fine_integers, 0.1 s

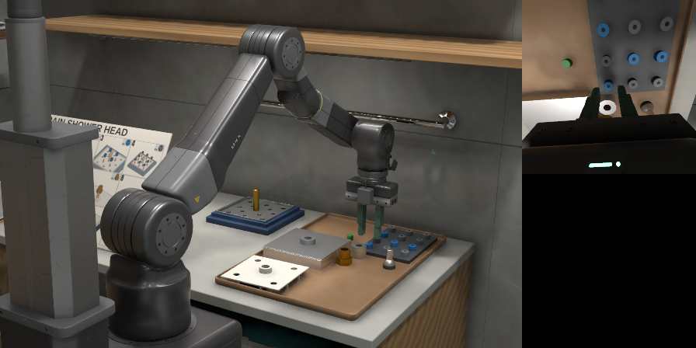R 689 -127 56, 0 0 -100, 2 -100 0, 29. Base. Camera -892 -849 677, 81 52 -27, 55 -84 1
68924,-12668,5560,-31379,-301,-13,2859,0,0,0

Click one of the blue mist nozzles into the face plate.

68924,-12815,5324,-31419,-307,-5,2910,3,-4,-4
